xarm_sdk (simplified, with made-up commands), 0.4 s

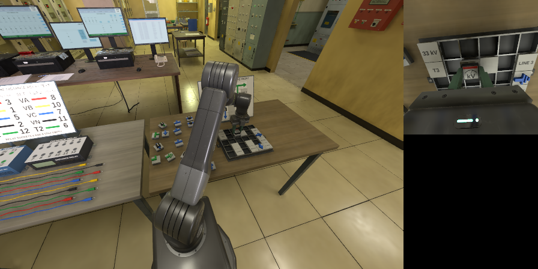R 497 -437 860, 0 0 -100, -3 -100 0, 37. Base. Head -16 43. Camera -89 -25 1469, 70 -20 -69, -28 -96 0
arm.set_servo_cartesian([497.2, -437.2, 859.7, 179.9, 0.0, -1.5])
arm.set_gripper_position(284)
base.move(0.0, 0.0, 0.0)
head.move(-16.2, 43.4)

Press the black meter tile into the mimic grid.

arm.set_servo_cartesian([497.2, -437.2, 840.2, 179.8, -0.4, -1.5])
arm.set_gripper_position(361)
base.move(0.2, 0.0, 0.0)
